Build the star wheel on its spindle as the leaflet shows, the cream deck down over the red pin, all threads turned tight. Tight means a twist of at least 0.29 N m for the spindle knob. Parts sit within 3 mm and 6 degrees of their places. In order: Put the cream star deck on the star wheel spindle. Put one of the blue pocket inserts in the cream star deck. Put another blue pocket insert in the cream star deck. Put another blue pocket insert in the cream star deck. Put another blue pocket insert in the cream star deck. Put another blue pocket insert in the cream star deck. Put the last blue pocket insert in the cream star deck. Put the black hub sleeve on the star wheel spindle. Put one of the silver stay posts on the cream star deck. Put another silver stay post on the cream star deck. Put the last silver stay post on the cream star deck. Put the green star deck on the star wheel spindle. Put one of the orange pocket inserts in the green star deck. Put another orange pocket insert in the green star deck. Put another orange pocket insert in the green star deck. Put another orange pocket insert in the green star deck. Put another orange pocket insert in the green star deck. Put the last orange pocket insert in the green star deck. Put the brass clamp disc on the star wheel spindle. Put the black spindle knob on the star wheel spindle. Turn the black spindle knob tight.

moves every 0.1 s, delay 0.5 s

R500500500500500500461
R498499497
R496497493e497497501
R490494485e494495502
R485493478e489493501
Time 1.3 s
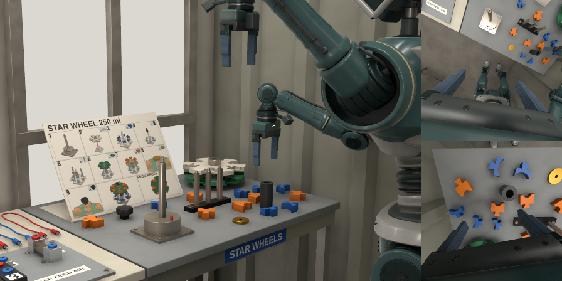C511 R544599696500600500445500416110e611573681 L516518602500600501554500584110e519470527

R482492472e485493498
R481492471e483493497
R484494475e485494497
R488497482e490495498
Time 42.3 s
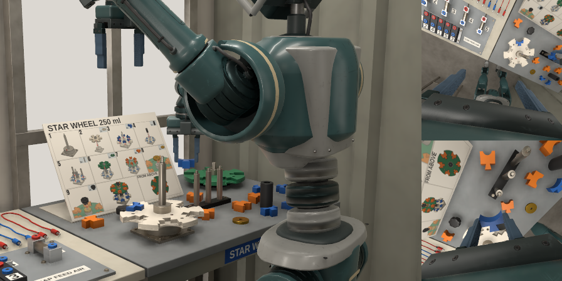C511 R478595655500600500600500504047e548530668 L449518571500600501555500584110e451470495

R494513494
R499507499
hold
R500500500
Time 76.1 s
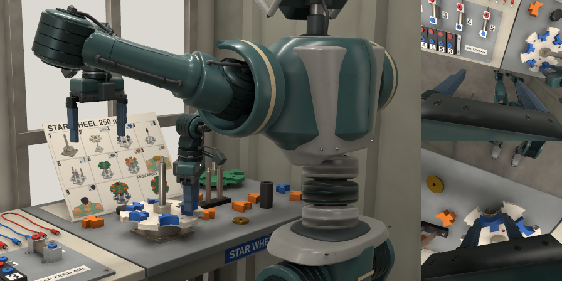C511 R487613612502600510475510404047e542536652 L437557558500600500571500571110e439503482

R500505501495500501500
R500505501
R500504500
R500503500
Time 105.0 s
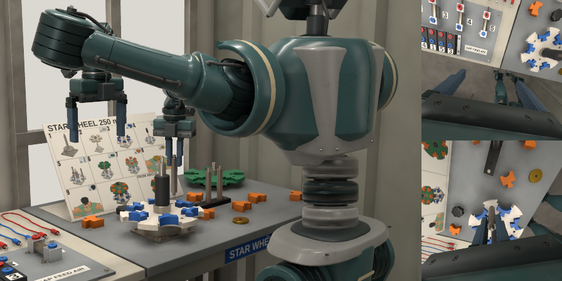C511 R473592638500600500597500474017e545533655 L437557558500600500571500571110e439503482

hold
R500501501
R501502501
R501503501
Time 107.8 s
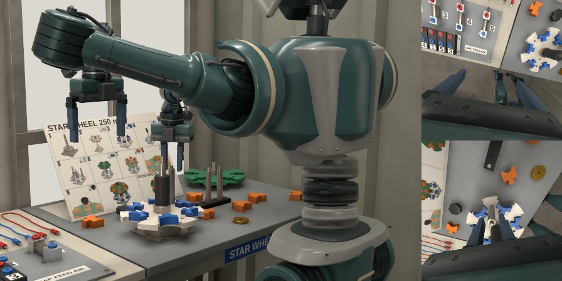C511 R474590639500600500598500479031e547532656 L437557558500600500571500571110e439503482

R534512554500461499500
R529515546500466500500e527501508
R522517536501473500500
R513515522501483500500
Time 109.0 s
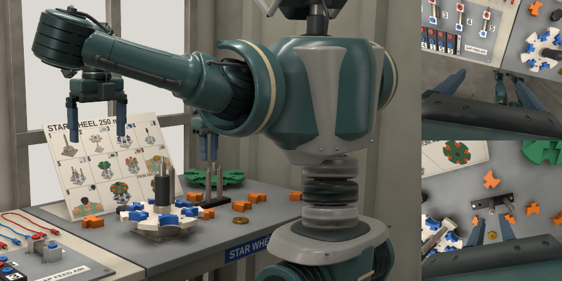C511 R499594679500600500571500570031e572532667 L437557558500600500571500571110e439503482

R500519502
R499524502
R500526501
R500523500
R500518500
R499512500
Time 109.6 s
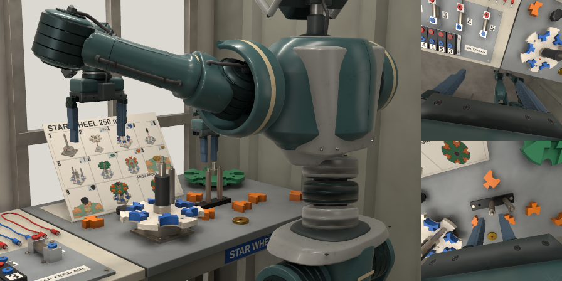C511 R499597679500600500571500570031e572534667 L437557558500600500571500571110e439503482

hold
R500501500
R500500500500500500477
hold
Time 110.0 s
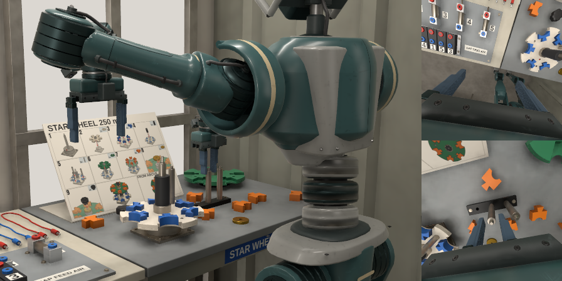C511 R499607679500600500571500570031e570538666 L437557558500600500571500571110e439503482

hold
hold
hold
hold
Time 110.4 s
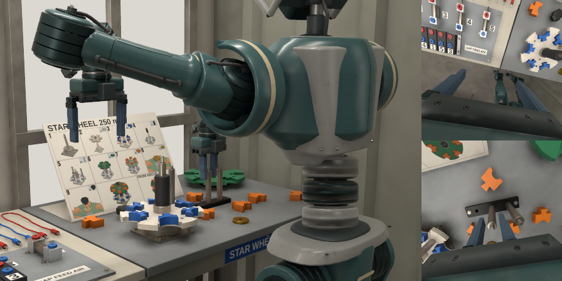C511 R499609679500600500571500570031e570539666 L437557558500600500571500571110e439503482

hold
hold
R500494500
R500487499
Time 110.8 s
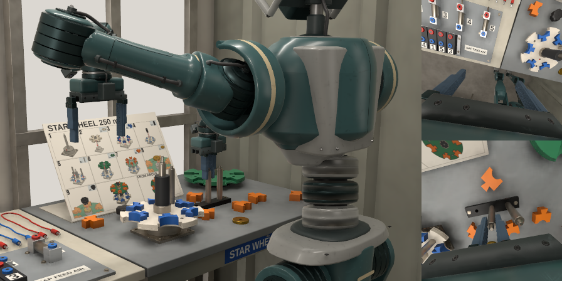C511 R499609679500600500571500570017e570539666 L437557558500600500571500571110e439503482

R497476494500498501500
R493470486500495500500
R487467473500490500500
R481469462500486500500
R478474457500484500500
R479480457500485499500
R484488467500488500500
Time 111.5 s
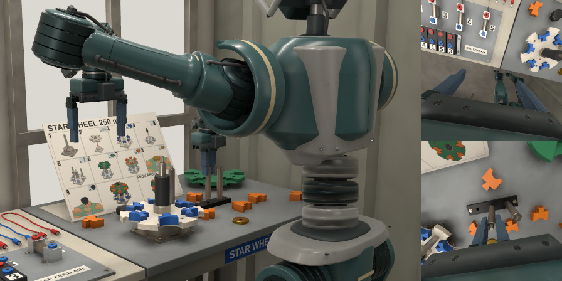C511 R498603678499600500570500572017e571535666 L437557558500600500571500571110e439503482

R489493479500492500500
R495497490
hold
hold
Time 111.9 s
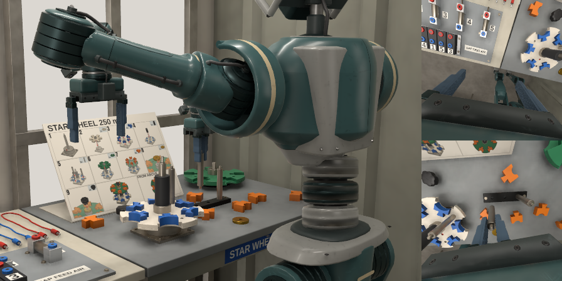C511 R490591662500600500554500584017e563530665 L437557558500600500571500571110e439503482

hold
B501498504
B503494515
B506488532
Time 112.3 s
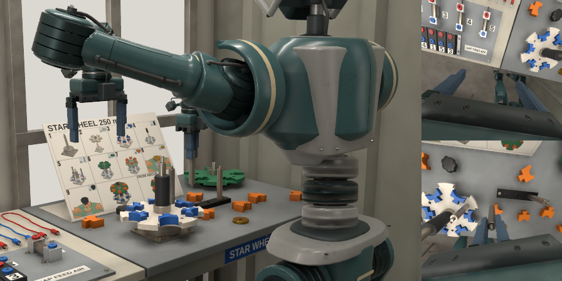C511 R486588654500600500546500589017e560530663 L437557558500600500571500571110e439503482

B509482548
B512477560
B514474568
B515472572
B515473571
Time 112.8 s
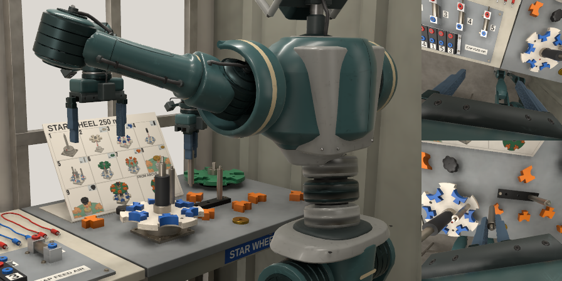C511 R484588654500600500543500590017e556530666 L438557556500600500569500573110e443503480

B514475565
B512479556
B508484542
B505490526
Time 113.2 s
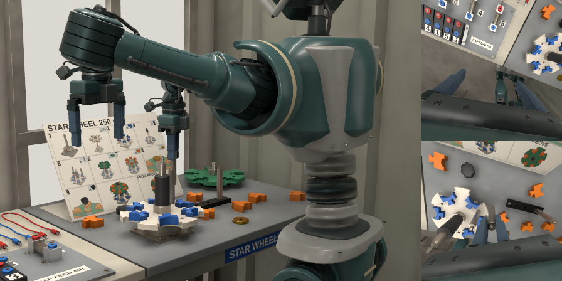C511 R468588650500600500527500596017e536530675 L440557545500600500555500584110e460503471

hold
hold
hold
hold
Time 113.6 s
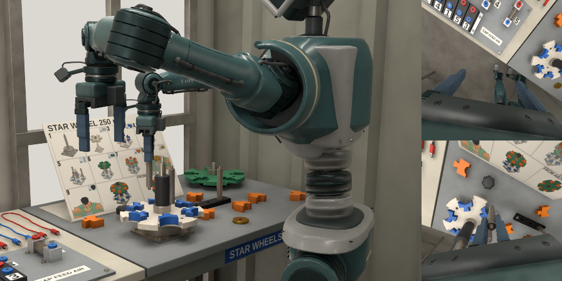C511 R453588643500600500509500600017e517530679 L444557535500600500539500592110e476503466

hold
R500499494500498500500
R499498485500495500500
R498497471500491500500
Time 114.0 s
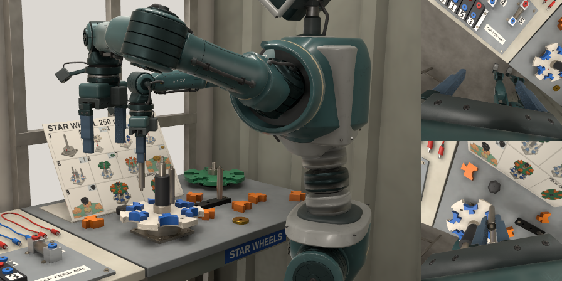C511 R451588642500600500506500600017e515530680 L445557534500600500536500593110e477503465

R497498460500487500500
R496501453500484500500
R496506452500484500500
R498512460500487500500
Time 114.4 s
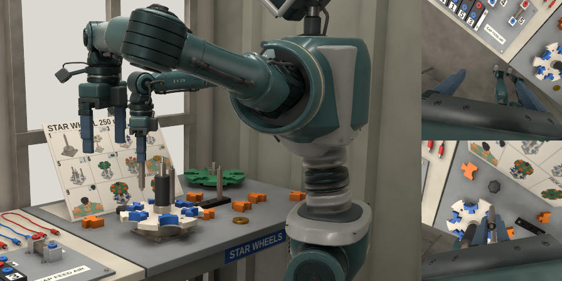C511 R451588640500600500504500600017e514530679 L445557534500600500536500593110e477503465

R498515472500491500500
R499513486
R500510494
R500505500
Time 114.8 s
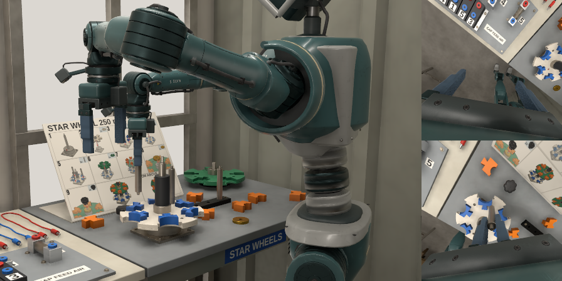C511 R450588623500600500485500599017e506530669 L445557533500600500536500593110e477503465

R500502500
hold
R500500500500499500500
hold
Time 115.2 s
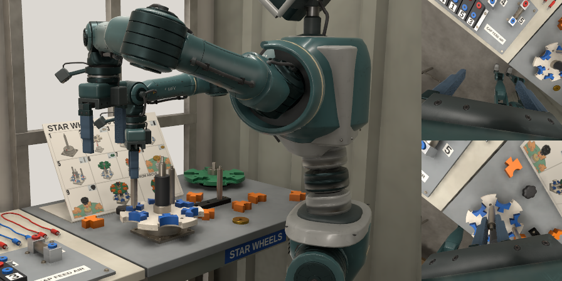C511 R449593613500600501474499597017e503533664 L445557533500600500536500593110e477503465

hold
hold
R499500500
R497502499
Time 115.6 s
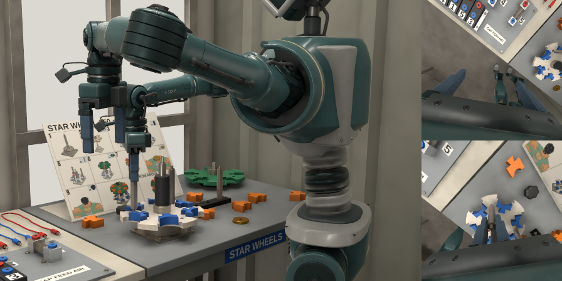C511 R449594613500600500474500597017e503533664 L445557533500600500536500593110e477503465

R498503499
R499504499
R500504499
R500505500
R500506500
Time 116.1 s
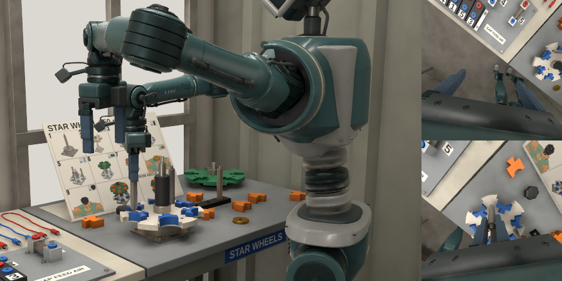C511 R448595613500600500474500596017e503534663 L445557533500600500536500593110e477503465

R500506500
R500504500
hold
R500502500500500500514
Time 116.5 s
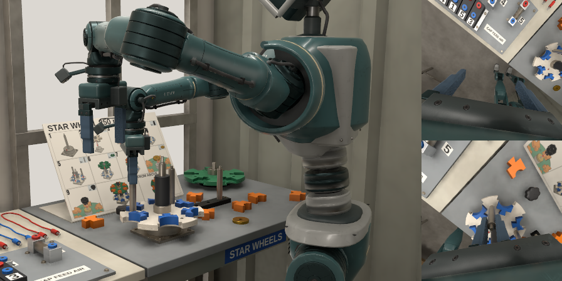C511 R448597613500600500474500596017e503535663 L445557533500600500536500593110e477503465

hold
hold
hold
hold
